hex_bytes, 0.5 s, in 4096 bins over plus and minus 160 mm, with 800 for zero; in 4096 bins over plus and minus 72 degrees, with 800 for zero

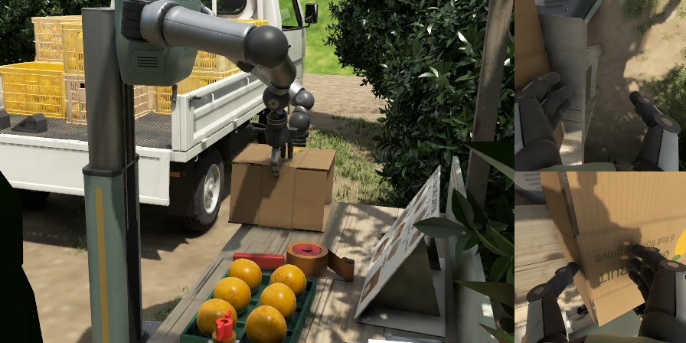R 81 490 1770, 8 93 36, 22 -37 90, 79, tips 0 -43 146, 23 54 147, 0 54 147, -23 54 147. L 153 657 2064, -3 99 -10, 23 11 97, 91, tips 0 55 144, 23 -66 144, 0 -53 146, -23 -54 146. Base. Camera 683, 1 28 96, 100 -3 0

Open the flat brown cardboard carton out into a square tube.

7FBA7A99D8B17FE7FD4BC8007817F48008008008008008008008008007F794F64993180B80446680080080080089881D800800800800800800800800800
